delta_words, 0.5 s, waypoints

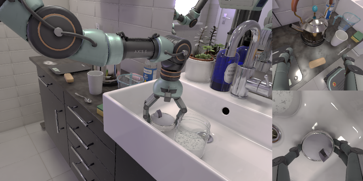R 111 349 560, -2 100 1, -99 -2 11, 80, tips 0 -50 145, 12 47 147, -12 47 147. L -333 242 1014, 66 75 0, 10 -8 -99, 126, tips 0 75 145, 12 -74 147, -12 -74 147. Camera 1156, 3 41 91, 100 -7 0

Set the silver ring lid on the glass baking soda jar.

R right 4 up 55 near 3 close 15t500534494i500472496m500472496 L right 0 tipaway 0
